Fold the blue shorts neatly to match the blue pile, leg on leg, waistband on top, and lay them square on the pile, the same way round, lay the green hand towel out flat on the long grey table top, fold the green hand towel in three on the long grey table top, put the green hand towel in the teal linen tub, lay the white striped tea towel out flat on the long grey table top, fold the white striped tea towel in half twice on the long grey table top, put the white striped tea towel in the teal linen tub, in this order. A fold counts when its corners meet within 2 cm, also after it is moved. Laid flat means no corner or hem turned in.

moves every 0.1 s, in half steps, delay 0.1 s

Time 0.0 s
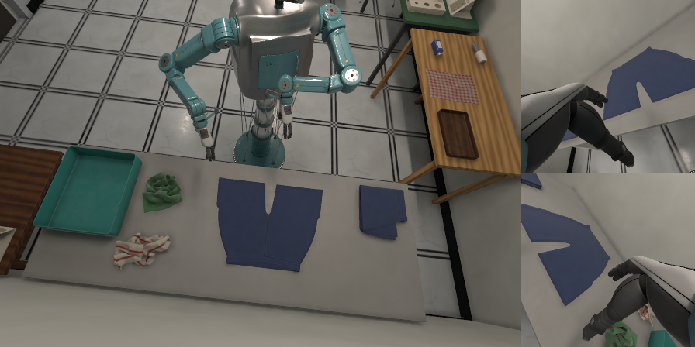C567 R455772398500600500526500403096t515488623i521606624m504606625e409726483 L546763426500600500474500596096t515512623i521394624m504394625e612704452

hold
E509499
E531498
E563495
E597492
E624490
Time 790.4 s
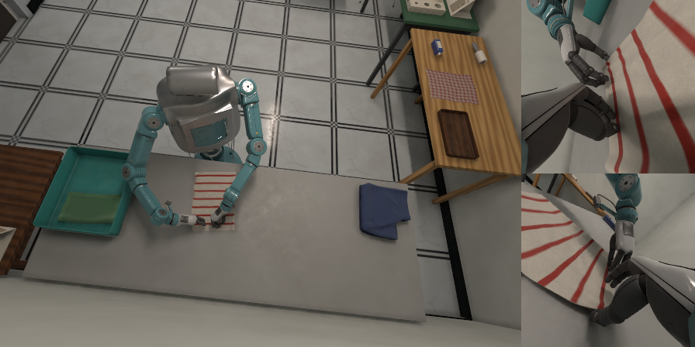C567 R433843320524597499597476494060t515510625i521584625m504585625e356799375 L466845319517592464588503548009t515466625i521442625m505441625e513784407

hold
Rt501498499 Li501500500
hold
Li501500499
R500500500
R502498500
R504498500 L500504500i500499500
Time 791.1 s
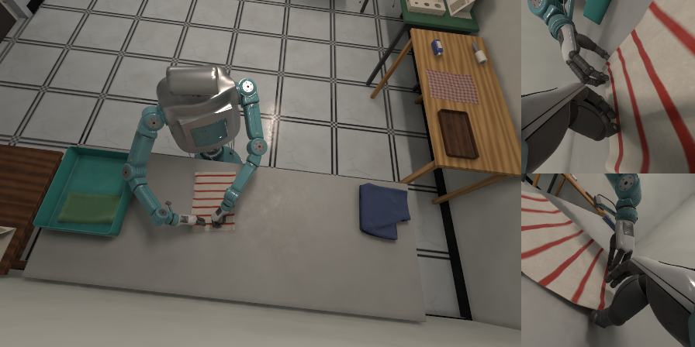C567 R433843320524597499597476494061t515509624i521584625m504585625e356799375 L467845319517592464588503548009t515466625i522441625m505441625e513784407

R508500501t500501500
R510500501
R510500499
R510500501 Li500499501
R510500501
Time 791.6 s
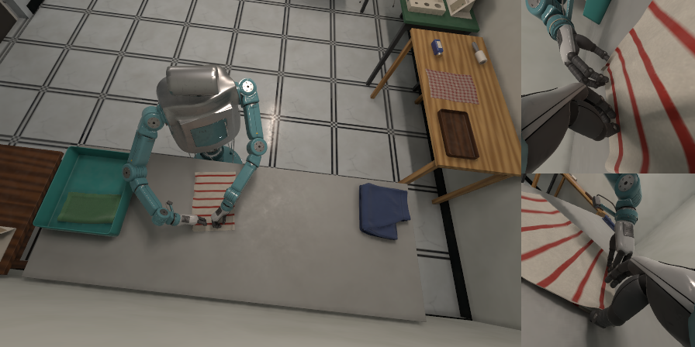C567 R435843320524597499597476494061t516509624i521584625m504585625e357799375 L467845319517592464588503548009t515466625i522441625m505441625e513784407

R510500501 Li499499501
R508500501
R508500501
R510500501
R508502501
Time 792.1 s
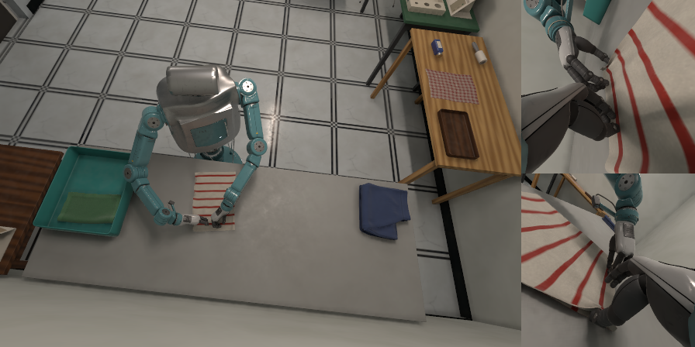C567 R437843320524597499597476494061t515509624i521584625m504585625e358800375 L466845319517592464588503548009t515466625i520442625m505441625e513784407

R504502500 Li501498500
hold
Rt500501501
hold
Rt499501501
hold
R500504500
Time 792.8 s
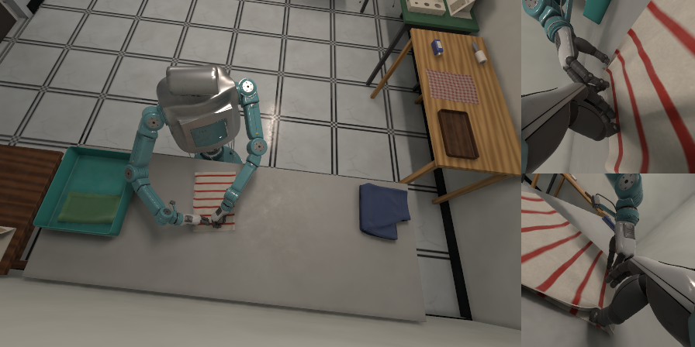C567 R439843320524597499597476494060t515510625i521584625m504585625e359800374 L467845319517592464588503548009t515466625i521441625m505441625e513784407

R500506500
Rt500500499
hold
R500506500t500499499 Li501499501
R500506500
hold
R500506500 Li500499501
Rt500499501
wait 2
Rt500498500 Li500498500
R500508500 L502504500
L504504498
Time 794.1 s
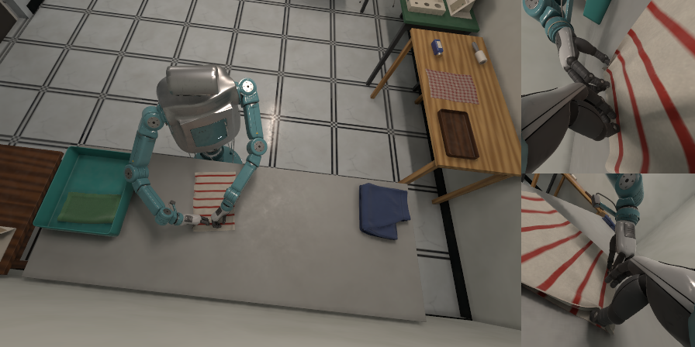C567 R438843320524597499597476494060t515510624i521584625m504585625e359800374 L467845319517592464588503548009t515466625i521442626m505441625e513784407

L506502498
L506504498
L506504498
L506502498
L508504499
